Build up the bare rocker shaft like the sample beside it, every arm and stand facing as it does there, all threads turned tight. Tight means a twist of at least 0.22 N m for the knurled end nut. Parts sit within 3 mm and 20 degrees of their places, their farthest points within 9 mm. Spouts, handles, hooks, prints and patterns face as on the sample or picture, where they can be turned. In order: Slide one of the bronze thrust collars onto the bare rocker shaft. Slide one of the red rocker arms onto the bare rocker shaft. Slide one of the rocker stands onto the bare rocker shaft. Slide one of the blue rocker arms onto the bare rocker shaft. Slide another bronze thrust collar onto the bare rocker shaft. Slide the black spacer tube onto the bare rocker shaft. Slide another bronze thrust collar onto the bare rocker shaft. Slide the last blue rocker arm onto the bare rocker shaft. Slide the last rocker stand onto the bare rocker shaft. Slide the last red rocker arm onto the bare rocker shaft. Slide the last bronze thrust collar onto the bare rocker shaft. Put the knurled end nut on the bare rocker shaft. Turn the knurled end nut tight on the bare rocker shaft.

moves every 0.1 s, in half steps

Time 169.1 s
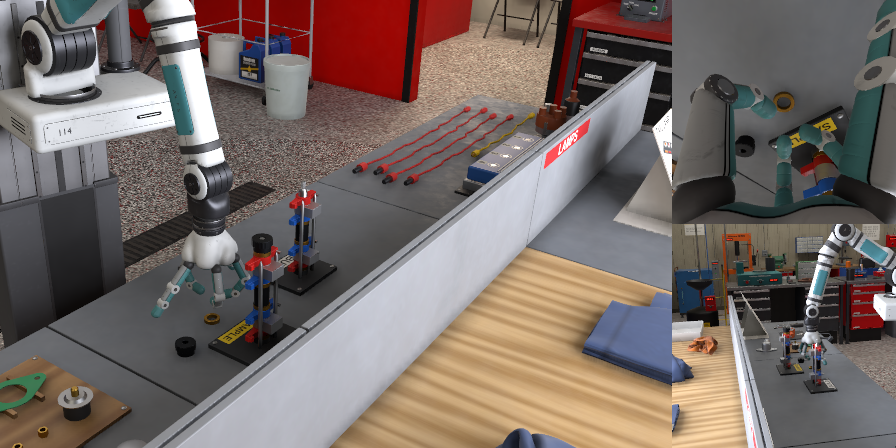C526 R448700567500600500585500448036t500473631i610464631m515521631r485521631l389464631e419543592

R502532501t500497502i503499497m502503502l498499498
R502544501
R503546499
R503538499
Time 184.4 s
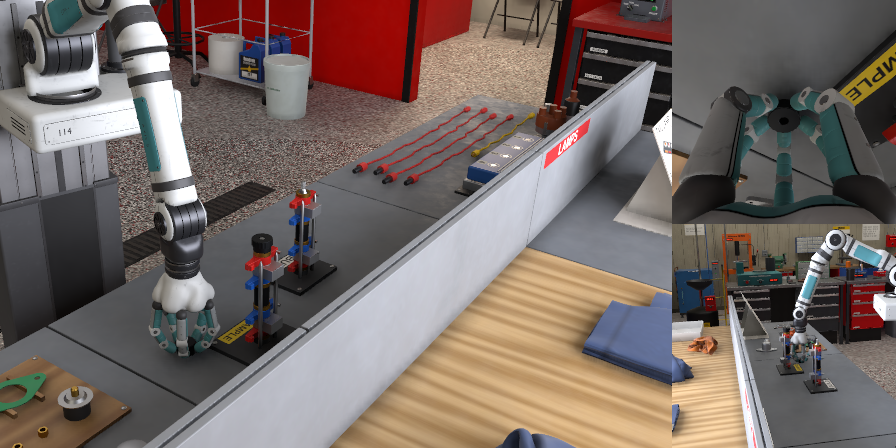C526 R440706540500600500566500425034t500475647i523493648m514520647r486520647l477493648e413553576

Rt500504498i494501497m498497498r504494498l506502497
Rt500510496i488504493m494491494r508489494l513504493
Rt500514494i481506490m490486490r511484490l520506489
Rt500514494i481507490m489485491r511484490l520506489
Rm490486491
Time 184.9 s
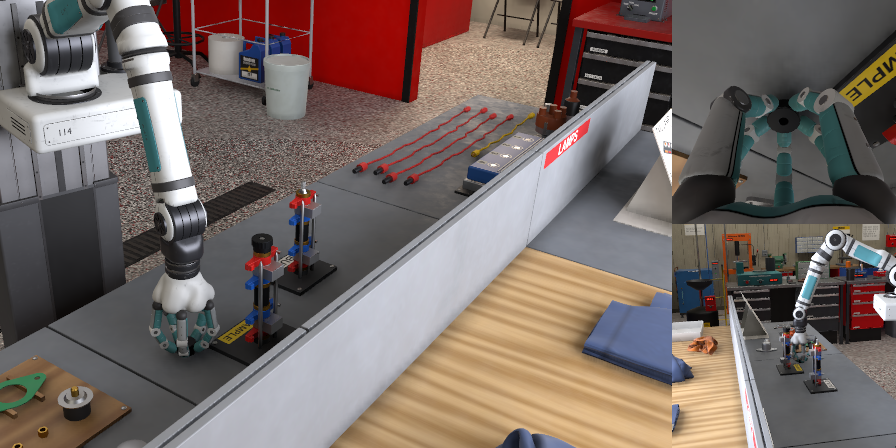C526 R440706540500600500566500425030t500477646i522493646m513518646r487518646l478494647e413553576

hold
hold
Rl520505490
hold
hold
R502500501
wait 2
R502486501
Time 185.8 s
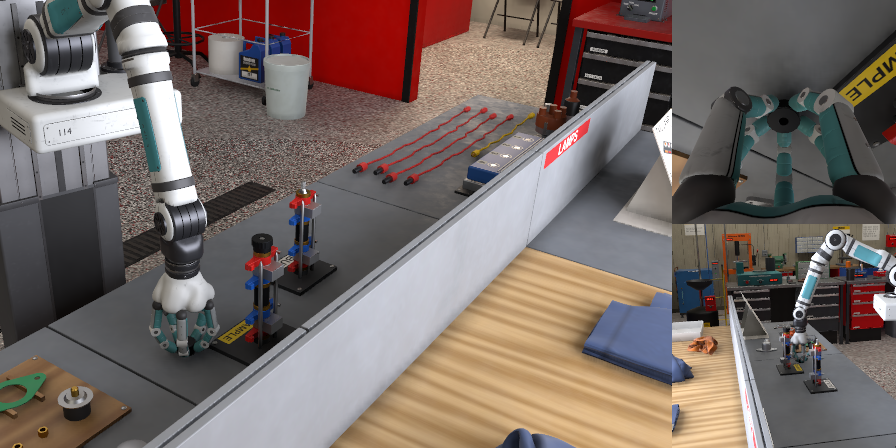C526 R440706540499600500566501425030t500477646i522493646m513518646r487518646l478494647e413553576

R504468501500496500500
R504448506499484497500
R504434512499468497500
R506428524498454499500
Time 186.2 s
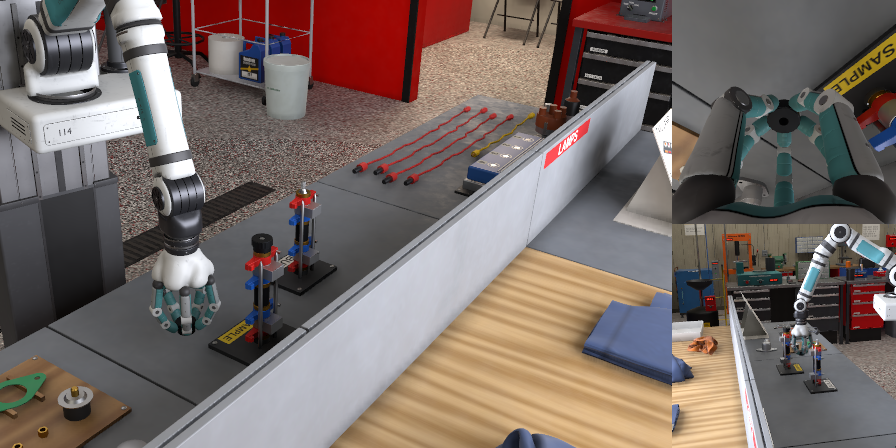C526 R440693542501600499578499437030t500477646i522493646m513518646r487518646l478494647e409544581

R510432536499448502500
R514442542499446502500t500514493m491486492l520504490
R516450542501444503500
R518458543502444501500
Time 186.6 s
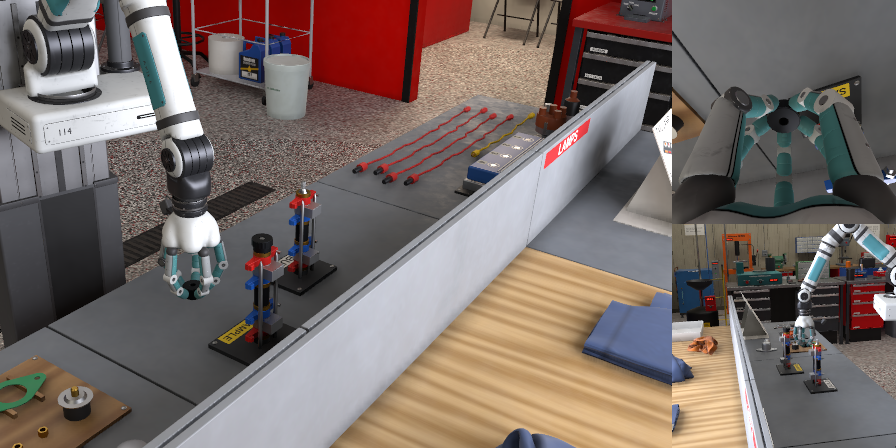C526 R443681551500600499597499475030t500477646i522493646m513519646r487518646l478494647e407533591

R519462541502446501500
R521466542501446503500
R523466541501444503500
R524468539502444501500
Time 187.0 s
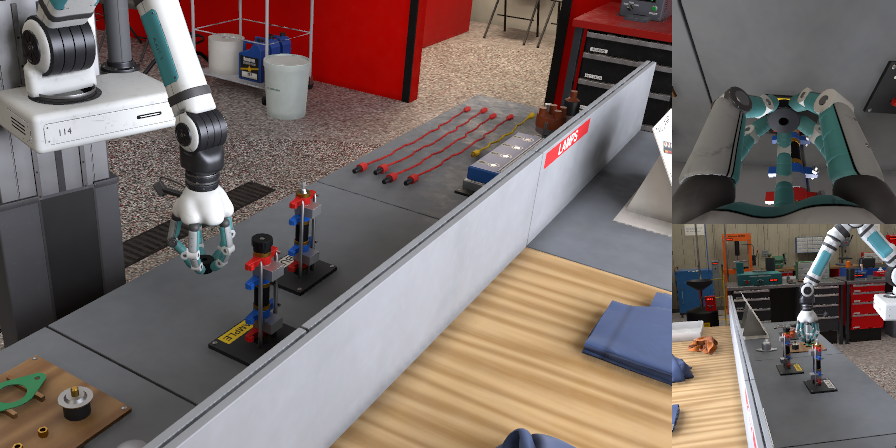C526 R447673560500600500599500517030t500477646i522493646m513519646r487518646l478494647e405527599

R525470537502444501500
R525472535500446500500
R525472535500446500500
R525472535500444500500
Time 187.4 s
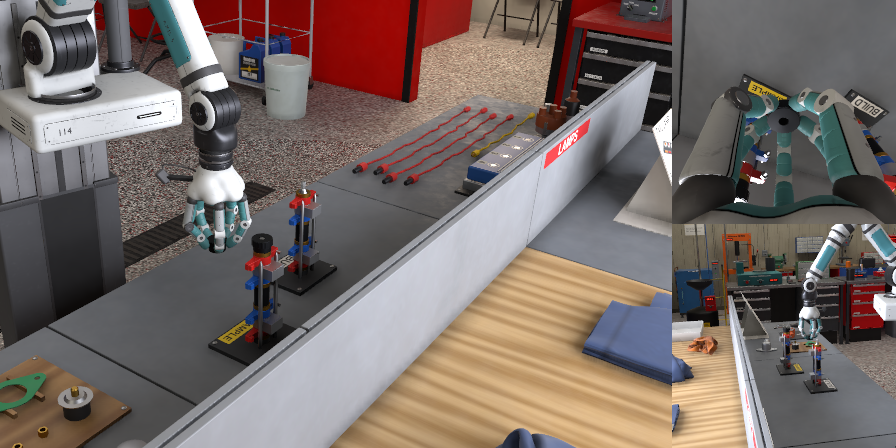C526 R452666568500600500583500556030t500477646i522493646m513519646r487518646l478494647e404523606

R528472534500444500500
R528474534502446501500
R530474535500446500500i482508490m492486492l520504489
R530474535501444498500
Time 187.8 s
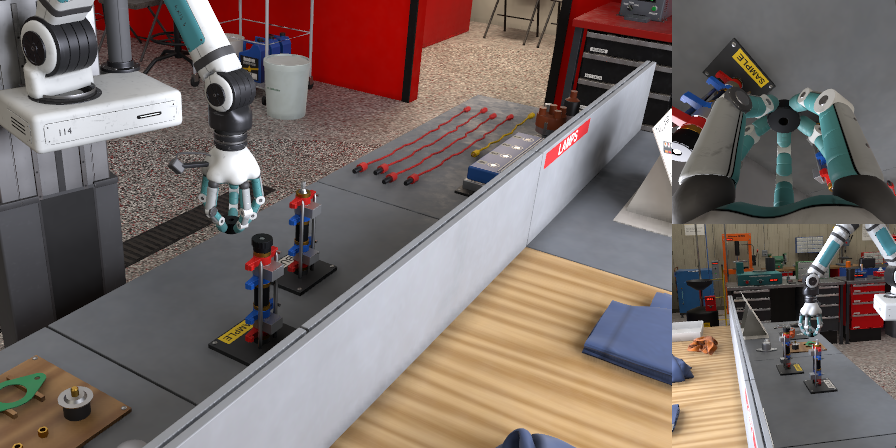C526 R457660576500600499552500585030t500477646i522493646m513519646r487518646l478494647e403521612

R530474533501444498500
R532476534500446500500
R534476534500446500500
R535476532498444499500
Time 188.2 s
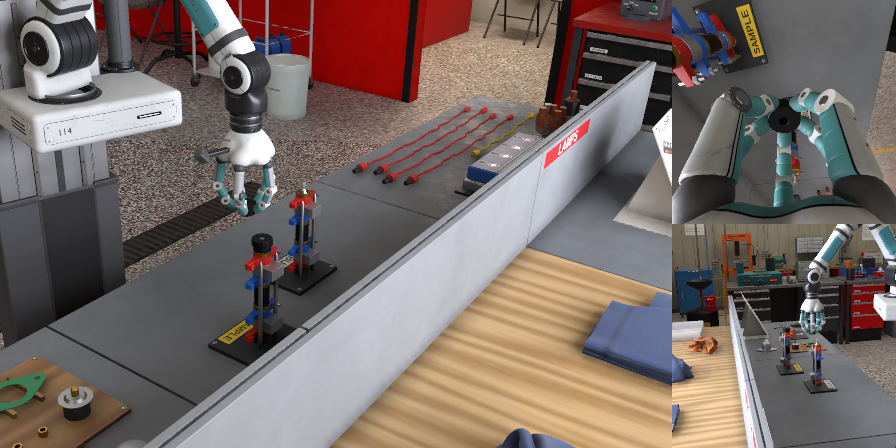C526 R464654583501600499513501599030t500477646i522493646m513519646r487518646l478494647e402519616

R534476534498444499500
R535478537501446498500
R535480537501446498500
R537482538498444499500
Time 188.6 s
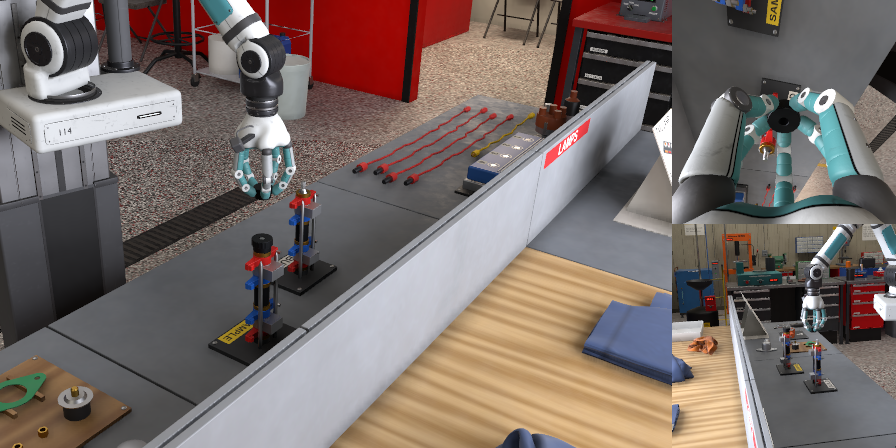C526 R471649591502600499470502596030t500477646i522493646m513519646r487518646l478494647e402518621

R541482539498444499500
R541486543500446500500t500515492i482507490m493486493r511485491
R541492545499446502500
R542498548499446502500
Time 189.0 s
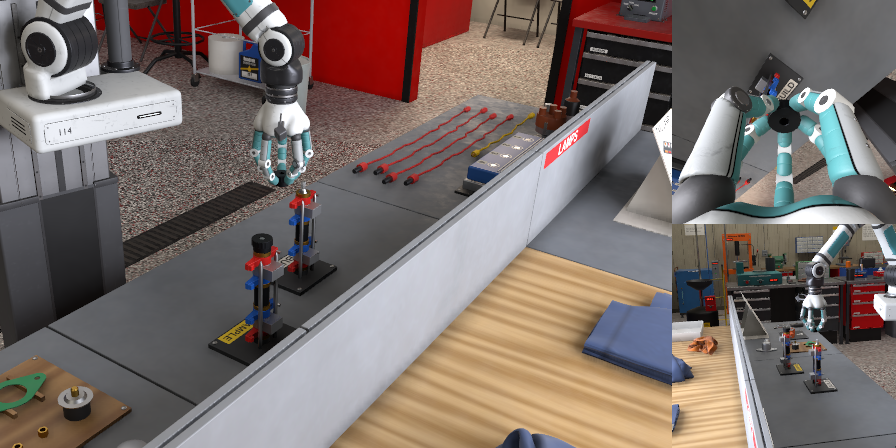C526 R480646601502600499434502575030t500477646i522493646m514519646r488519646l478494647e404518624

R543502550501446503500
R541508550501450503500
R536510546501456503500
R527510536501468503500
